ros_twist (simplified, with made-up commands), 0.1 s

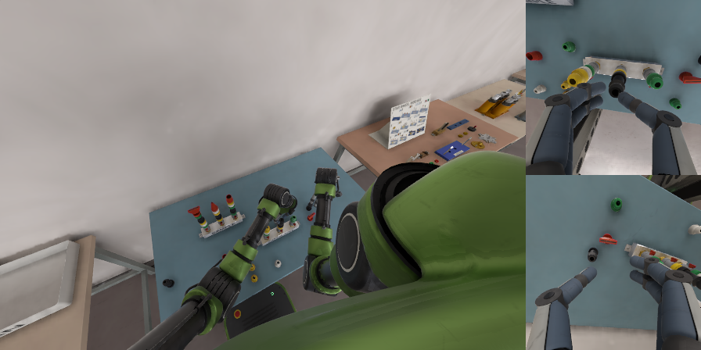R 381 -475 1003, -6 13 -99, -42 90 14, 46, tips 0 -32 145, 12 31 146, -12 31 147. L 372 -263 1007, -2 13 -99, 0 -99 -13, 18, tips 0 15 141, 12 -19 145, -12 -22 146. Base. Camera 101 -36 1788, 55 -26 -79, -43 -90 0

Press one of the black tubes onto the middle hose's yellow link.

right_twist: {linear: {x: 0.074, y: -0.056, z: -0.195}, angular: {x: 0.00, y: 0.00, z: 0.00}}
right_gripper: {position: 0.046}
right_thumb: {thumb_x: 0.000, thumb_y: 0.000, thumb_z: 0.000}
right_index: {index_x: 0.000, index_y: 0.000, index_z: 0.000}
right_middle: {middle_x: 0.000, middle_y: 0.000, middle_z: 0.000}
left_twist: {linear: {x: 0.012, y: 0.213, z: 0.028}, angular: {x: 0.02, y: -0.03, z: -0.05}}
left_gripper: {position: 0.043}
left_thumb: {thumb_x: 0.000, thumb_y: 0.009, thumb_z: 0.006}
left_index: {index_x: 0.000, index_y: 0.000, index_z: 0.000}
left_middle: {middle_x: 0.000, middle_y: 0.000, middle_z: 0.000}
cmd_vel: {linear: {x: 0.000, y: 0.000}, angular: {z: 0.00}}
